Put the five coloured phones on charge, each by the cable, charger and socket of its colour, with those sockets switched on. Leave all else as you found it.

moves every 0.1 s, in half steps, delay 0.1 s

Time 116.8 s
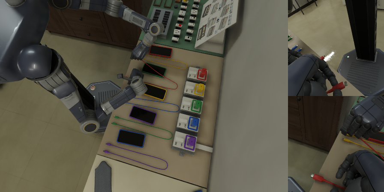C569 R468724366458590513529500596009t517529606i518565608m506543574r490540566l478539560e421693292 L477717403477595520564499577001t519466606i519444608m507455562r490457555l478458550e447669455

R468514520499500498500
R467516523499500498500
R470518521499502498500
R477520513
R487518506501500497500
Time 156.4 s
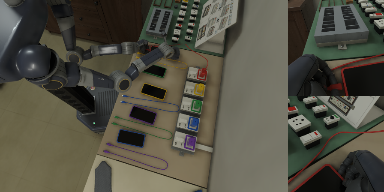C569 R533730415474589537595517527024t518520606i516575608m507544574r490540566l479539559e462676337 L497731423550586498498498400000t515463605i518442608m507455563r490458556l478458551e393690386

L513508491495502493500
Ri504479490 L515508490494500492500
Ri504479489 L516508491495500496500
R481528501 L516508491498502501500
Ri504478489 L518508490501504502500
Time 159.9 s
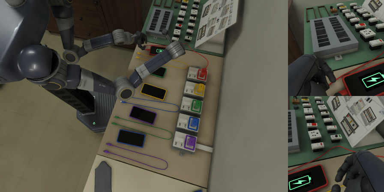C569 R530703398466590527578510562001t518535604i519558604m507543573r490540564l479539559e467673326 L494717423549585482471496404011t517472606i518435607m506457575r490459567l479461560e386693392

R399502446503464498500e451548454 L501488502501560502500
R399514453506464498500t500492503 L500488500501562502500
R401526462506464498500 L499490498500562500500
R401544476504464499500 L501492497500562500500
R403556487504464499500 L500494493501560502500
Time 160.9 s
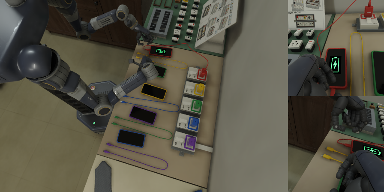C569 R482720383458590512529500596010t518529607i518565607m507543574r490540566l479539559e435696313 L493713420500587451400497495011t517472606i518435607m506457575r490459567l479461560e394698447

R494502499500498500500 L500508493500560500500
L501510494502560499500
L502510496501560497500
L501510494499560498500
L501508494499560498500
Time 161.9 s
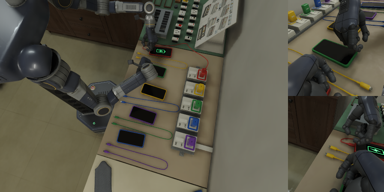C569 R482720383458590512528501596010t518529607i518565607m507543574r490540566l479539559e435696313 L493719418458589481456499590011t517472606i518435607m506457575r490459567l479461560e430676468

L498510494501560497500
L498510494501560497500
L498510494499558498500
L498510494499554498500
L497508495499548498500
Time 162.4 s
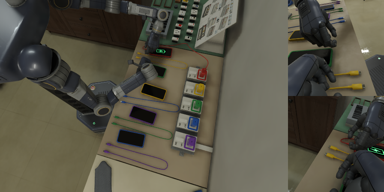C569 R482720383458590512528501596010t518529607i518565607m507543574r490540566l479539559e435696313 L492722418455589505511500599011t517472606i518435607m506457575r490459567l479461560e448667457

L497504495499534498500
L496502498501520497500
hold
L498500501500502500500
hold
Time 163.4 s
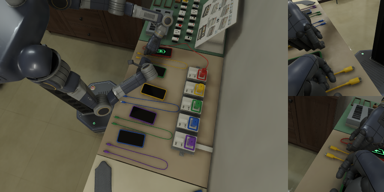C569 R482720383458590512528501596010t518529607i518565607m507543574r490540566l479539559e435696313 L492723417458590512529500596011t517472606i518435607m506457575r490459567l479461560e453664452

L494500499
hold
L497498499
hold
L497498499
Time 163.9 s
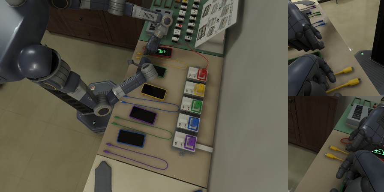C569 R482720383458590512528501596010t518529607i518565607m507543574r490540566l479539559e435696313 L492723417458590513529500596011t517472606i518435607m506457575r490459567l479461560e452664452

L489502498
L477508499500502500500
L464514501501504497500e477516523
L456518499
L462520497499502498500
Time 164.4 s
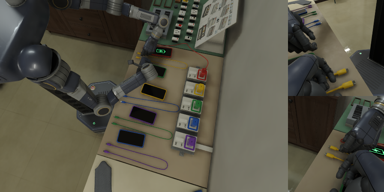C569 R482720383458590512528501596010t518529607i518565607m507543574r490540566l479539559e435696313 L487726417459590514530499595011t517472606i518435607m506457575r490459567l479461560e449667456

L472522498
L486520497500502500500
L496518501
L497514499
L498512501
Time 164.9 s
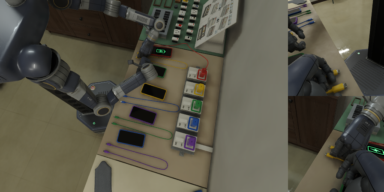C569 R482720383458590512528501596010t518529607i518565607m507543574r490540566l479539559e435696313 L482730417459590513532500595011t517472606i518435607m506457575r490459567l479461560e444671458

R500500500 L498512501t500495500i500503501
hold
hold
Lt500498500i499503501
Lt500498500
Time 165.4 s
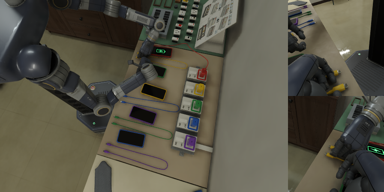C569 R482720383458590512528500596010t518529607i517565607m507543574r490540566l479539559e435696313 L482731416459590512532502595005t517467606i519437607m506457575r490459567l479461560e444671457

Lt500502500i500503501
Lt500504500i500504501
hold
Li500504501
Li500504500
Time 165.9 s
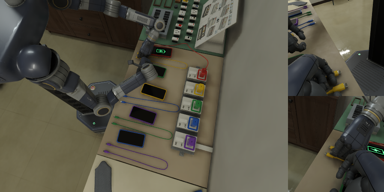C569 R482720383458590512528500596010t518529607i518565607m507543574r490540566l479539559e435696313 L482730416459590512532502595007t517470606i519439608m506457575r490459567l479461560e444671457

Li500504500
Li500505500
hold
hold
Li500505500
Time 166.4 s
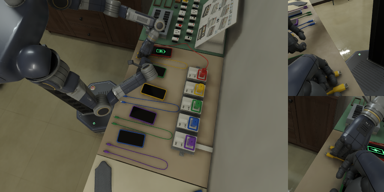C569 R482720383458590512528500596010t518529607i518565607m507543574r490540566l479539559e435696313 L482730416459591512532502595006t517470606i519441608m506457575r490459567l479461560e444671457

Li500505500
L496514505
Li499498501
Lt501489496i501507496m500500498r500500498l500499499
Lt502480491i504515489m500500497r500500497l500500497
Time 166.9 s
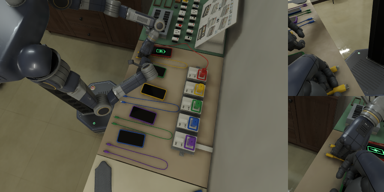C569 R482720383458590512528501596010t518529607i518565607m507543574r490540566l479539559e435696313 L482732417459590513532500595004t518470606i519446607m506456575r490459567l479461560e444671457

Lt503475486i505521484
Lm500500497r500500497l501500497
Lt501475484i505522483m500500497r500500497l501499497
Lm500500497r500500497
Li505523482m500500497r500500497l500500498
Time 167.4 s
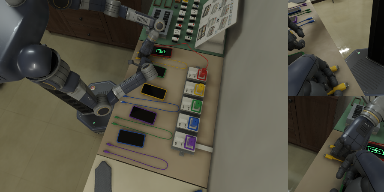C569 R482720383458590512528501596010t518529607i518565607m507543574r490540566l479539559e435696313 L482731417460590514532500595002t520467607i519445608m506456570r490460562l479460555e444671457

Lm500500497r500500497l500500498
hold
Lm500500497r500499497l500499498
L494504499
L494502499m500500497
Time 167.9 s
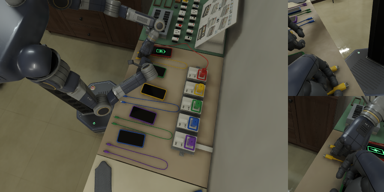C569 R482720383458590512528501596010t518529607i518565607m507543574r490540566l479539559e435696313 L482731417460590514532500595001t519467607i519445608m507456565r491459557l479460552e444671457

L494498499m500499498r499499499l500499499
L494490499
L497480499
L500470500t501480486i505520484m500499499r500499499l500499499
R499500506 L501460504t500485490i503517488m500499498r500499498
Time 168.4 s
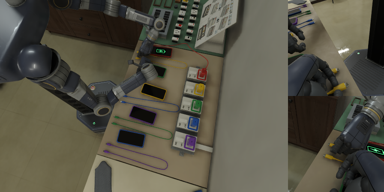C569 R482720383458590512528501596010t518529607i518565607m507543574r490540566l479539559e435696313 L482728417459590514532500595002t519467607i519445609m507455563r490458557l478459551e444671458

R501502516 L503456515t500489493i503513492l500499499
R508504533 L510462535r500499499
R514506551500502500500 L515472557e511472519
R517506563 L521482568e516468516
R517508566501502497500 L522486570m500500501l500501501e517470510
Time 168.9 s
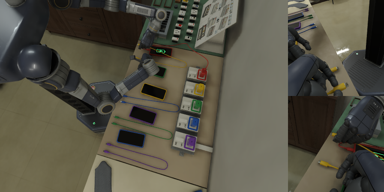C569 R484722392458590512529501596010t518529607i517565607m507543574r490540566l479539559e439694315 L485719427459590514532500595002t519467607i518445609m507454561r490457555l478457550e444667462

R513506554 L517490559
R508502536502502499500 L510492539
R503500518 L504494519
hold
hold
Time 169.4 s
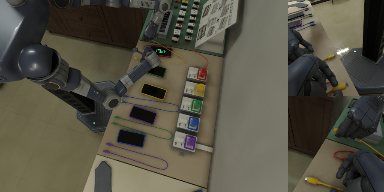C569 R487723403459590513530500595010t518529607i517565607m507543574r490540566l479539559e446691320 L489717439459590514532500595002t519467607i518445609m507454562r490457555l478458551e447662464

hold
hold
hold
L499500496
hold
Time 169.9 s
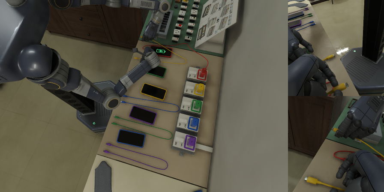C569 R487723403459590513530500595010t518529607i517565607m507543574r490540566l479539559e446691320 L489717438459590514532500595002t519467607i518445609m507454562r490457555l478458551e447662464

hold
hold
R494502502500498500500
R486506505 L497498499
R472510509500494500500
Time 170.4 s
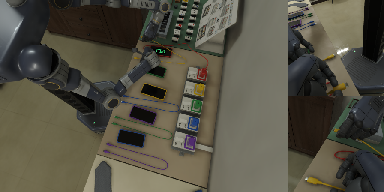C569 R487723403459590512529500596010t518529607i517565607m507543574r490540566l479539559e446691320 L489717438459590514532500595002t519467607i518445609m507454562r490457555l478458551e447662464

R463514513500490500500
R460516516500490500500
R463518513500492500500
R472518509501494502500
R483518504501496502500
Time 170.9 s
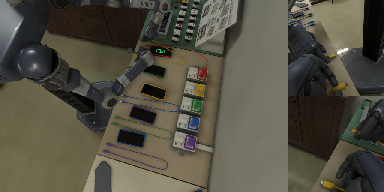C569 R477728407457590509522500598010t518529607i517565607m507543574r490540566l479539559e443693321 L489717438459590514532500595002t519467607i518445609m507454562r490457555l478458551e447661464

R494518502
R497516499
R499510498
R499506498
Rt499500500
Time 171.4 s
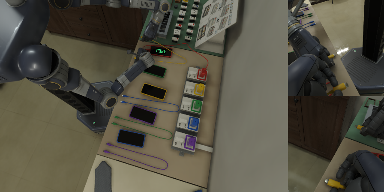C569 R476732408457590509520500598010t518529606i518565607m507543574r490540566l479539559e442693322 L489717438459590514532500595002t519467607i518445609m507454562r490457555l478458551e447661464

hold
Rt499504501i500497501
Rt499505501i500496501
hold
Rt499503500i501495500
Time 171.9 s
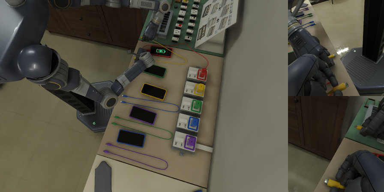C569 R476731408457590509521500598006t518532606i518562608m507543574r490540566l479539559e442693322 L489717438459590514532500595002t519467607i518445609m507454562r490457555l478458551e447661464

Ri501495500 Lt500490494i503513491r500500501
Ri501495500
Rt499498500i499500500
Rt500507496i501493496m500500498r500500499l500500499
Rt501516491i503485491m500500497r500500497l500500497
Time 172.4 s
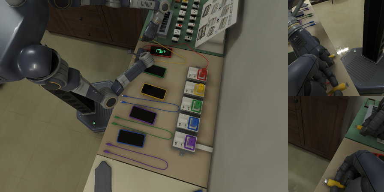C569 R476732408457590509521500598002t518533606i518558607m507543574r490540566l479539559e442693322 L489717438459590514532500595002t519467607i519445609m507454562r490457556l478458551e447661464

Rt502522486i504480486m500500497l501500497
Rm500500497r500500497
Rt502523485i505478485m500500497r500500497l501501498
Rm500500497l501501498
Rm500500497r500500497l500500498
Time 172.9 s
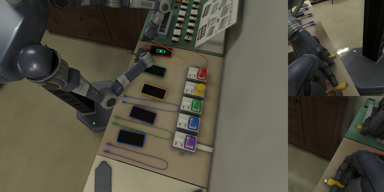C569 R476732408457590509521500598001t519535606i519558607m507544569r490540561l479540555e442693322 L489717438459590514532500595002t519467607i519445609m507454562r490457556l478458551e447661464

Rm500500497r500500497l500500498
hold
Rt502523484m500500497r500501497l500501498
R498502497
R498500497
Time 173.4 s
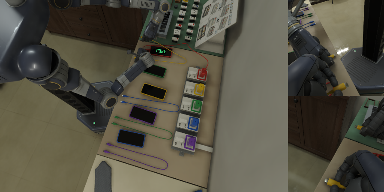C569 R476732408457590509521500598001t519535606i519558608m507544565r491540558l479540553e442693322 L489717438459590514532500595002t519467607i519445609m507454562r490457556l478458551e447661464

R498496497i505478484m500501498r499501499l500501499
R499488498
R499478498t502521486i505479485r499501499l500501499
R499472498t501517489i504483488m500501499r500501499l500501499e511492495
R499464498t500513492i503487492m500501498r500501498l500501498
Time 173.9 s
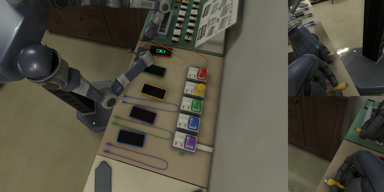C569 R476728408457590509521500598001t519535606i518557608m507545563r490541556l478542551e442693322 L489717438459590514532500595002t519467607i519445609m507454562r490457556l478458551e447661464

R499460498t499510494i502489494m500501499r500501499l500501499
R499468498r500502499
R499478498t500510494i502489493m500500501r500501500l500500501
hold
hold
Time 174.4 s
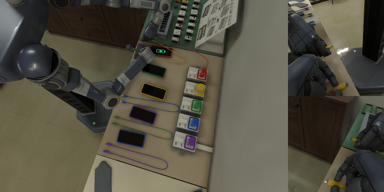C569 R476720408457590509521500598002t518535606i518557608m507546562r490543555l478543551e445692321 L489717438459590514532500595002t519467607i519445609m507454562r490457556l478458551e447661464

hold
hold
hold
hold
hold
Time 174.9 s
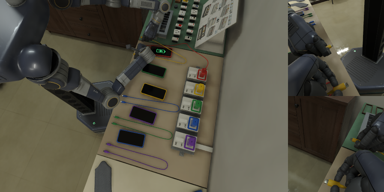C569 R476721408457590509521500598002t518535606i518557608m507546562r490543555l478542551e445692321 L489717438459590514532500595002t519467607i519445609m507454562r490457556l478458551e447661464

R501490494499500496500 L498490501500496500500
R505478489499502491500 L501480504497490499500
R512458482497504485500 L502464510496482498500
R521440474495506479500 L504448517494474499500
R526422467495506472500t501512494i503488492 L506434523494466499500
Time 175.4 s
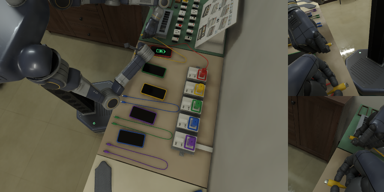C569 R479714405465593508523500597002t518535606i518557608m507546562r490543555l478542551e445692320 L490712440459591508522502598002t519467607i519445609m507454562r490457556l478458551e446661467

R527414462493508469500t501514492i503486490 L507426524493462497500e473490538
R530412460492508467500t502517491i504484489 L507424524492460498500t500490495i503514490e470478545
R534416457492508467500t502519489i504482487 L508424526492460498500e469476543
R539420454490508468500t503521487i505480485 L509426530492460496500e469484536
R542426449489508466500t503523485i505478483 L510430532492460496500e469490529
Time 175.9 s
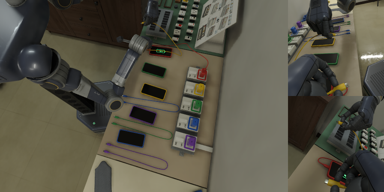C569 R491689392499600502531499595002t518535606i518557608m507546562r490543555l478542551e453686316 L493689447463591484481510598002t519467607i519445609m507454562r490457556l478458551e435657480

R544432445489508466500 L512432535494460495500e472488527
R548434443490508468500t502521487i505480485 L513432540494460495500e472486527
R549436441490508468500t502517490i504483488 L511432541494460495500
R546438444488508469500t501513493i503487492m500500499r500501499l500500499 L513434540495462493500
R541444450488508472500t500510494i502489493 L512442535495466493500
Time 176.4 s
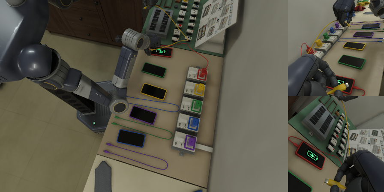C569 R504672378527596492537498593002t518535606i518557608m507546562r490543555l478542551e460680311 L497672457476592468449516585002t519467607i519445609m507454562r490457556l478458551e428654486

R536454458490506475500l501500500 L511452529497470495500
R526468470493504483500m500500501r500500501e514480481 L506466520498480497500
R515480480498502490500 L502478510499488498500
R505490489499502496500 L499490503
hold
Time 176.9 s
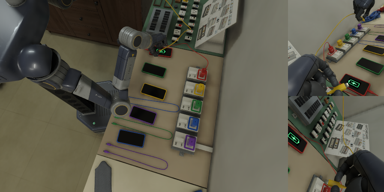C569 R512663369542589484541497591002t518534606i518557608m507546562r490544555l478543550e464674306 L500662463486591461434520572002t519467607i519445609m507454562r490457556l478458551e423652489

hold
hold
hold
hold
B498497503
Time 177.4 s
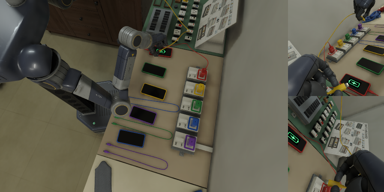C569 R512662369542589484541497591002t518534606i518557608m507546562r490544556l478543551e464674306 L500663463486591461434520572002t519467607i519445609m507454562r490457556l478458551e423652489

B493488510
B486477519
Rt502510495l500499500 B480467527
B475458533
B472452539
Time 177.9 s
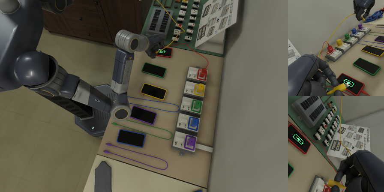C569 R506662365543589487534497594002t518534606i518557608m507546562r490544556l478542551e463674297 L486662458489591460428520566002t519467607i519445609m507454562r490457556l478458551e407652477

B470448542
B470448543
B472450541
B474455537
B478461531
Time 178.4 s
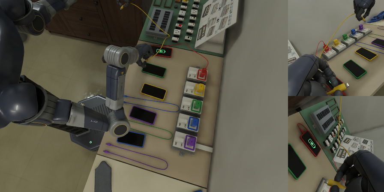C569 R495662355545589494520497598002t518534606i519557608m507546562r490544556l478542551e463674284 L462662444495591459419520555002t519467607i519445609m507454562r490457556l478458551e384652455

B483470524
B489481516
B495493507
hold
hold
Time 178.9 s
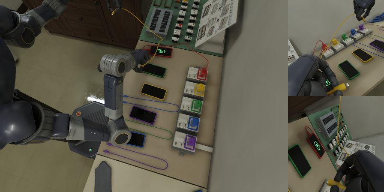C569 R492662349545589497513497599002t518534606i519557608m507546562r490544556l478542551e464674276 L453662436498591459416520550002t519467607i519445609m507454562r490457556l478458551e372652439

hold
hold
hold
hold
hold
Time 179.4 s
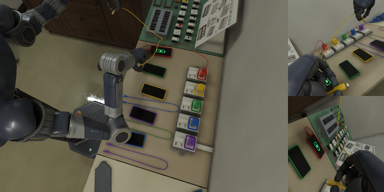C569 R491662350545589497513497599002t518534606i519557608m507546562r490544556l478542551e464674276 L452662437498591459416520550002t519467607i519445609m507454562r490457556l478458551e372652440

hold
hold
hold
R508502494501500497500 L503502493
R523510494500502493500 L510508490500498500500
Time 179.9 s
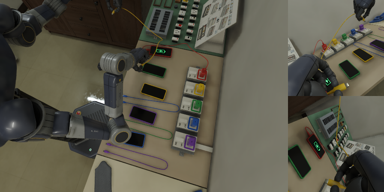C569 R492662350545589496513497599002t518534606i519557608m507546562r490544556l478542551e464674276 L453663437498591459416520550002t519467607i519445609m507454562r490457556l478458551e372652440

R544520494499502488500 L524518481500496500500
R565526492499502484500 L535526476501494497500
R582534492498504480500t501512495i502488492 L542532473501492497500
R591538491497504478500t502514493i503486490 L546536468501490497500
R594540488497504475500t502516491i502484488 L548538467501490497500
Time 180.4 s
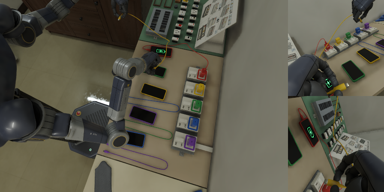C569 R509670349557582493516497599001t518535606i523557608m507546563r490544556l478542551e461677272 L462670432501591459413521545002t519467607i519445609m507454562r490457556l478458551e375656438

R595540490497504475500t503519489i499482487 L548538467501490497500
R595540490497504475500t503521487i503480485 L548538467501490497500e518516487
R595538490497504475500t503524484i505479483 L547538470501490497500
R595538490497504475500 L547538470501490497500
R596540492497504475500 L549538469501492497500
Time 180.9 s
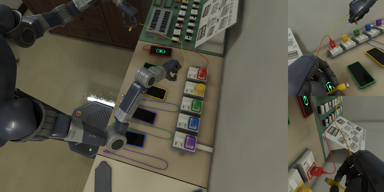C569 R540682346575565487519497598002t519535607i519557608m507546563r490544556l478542551e458679269 L477682422507591459410523536002t519467607i519445609m507454562r490457556l478458551e381663433

R595540493497504475500e512490506 L549538469501492497500
R595540493497504475500e515486511 L547538470501490497500
R589540492497504475500 L543536470501490497500
R582540492497502478500 L539532473501492497500t502490495
R566538493497502482500 L531524478501494497500
